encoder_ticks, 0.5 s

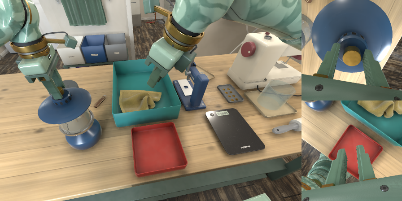R joints 103 42 -72 124 -120 107 7, 401 -101 333, 28 27 -92, 69 -73 0, 18. L joints 87 30 -63 89 142 -148 -155, 507 173 267, 0 0 -100, -100 0 0, 38. Torso joints 394. Base. Head -14 46. Camera 126 -20 552, 67 -17 -72, -25 -97 0
3223,2525,1224,3463,682,3261,2128,18,3036,2392,1327,3057,3663,368,287,38,394,0,0,2048,1886,2570

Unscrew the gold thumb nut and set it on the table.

3223,2525,1224,3463,682,3261,2128,18,3036,2398,1326,3062,3665,369,287,0,394,0,0,2048,1886,2570
